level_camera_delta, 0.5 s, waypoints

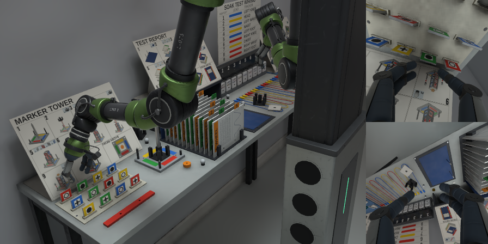R 327 450 1494, -15 95 27, -86 0 -50, 49, tips 0 -34 145, 12 33 146, -12 33 146. L -392 650 1025, -19 96 19, -48 7 -87, 42, tips 0 30 145, 12 -29 147, -12 -29 147. Base. Camera 715, -3 43 90, 100 6 0

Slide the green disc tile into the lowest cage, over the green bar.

R500500500500500500501t500500500i500500500m500500500 L500526500500501501501t500499500i500500500m500500500 B500499500
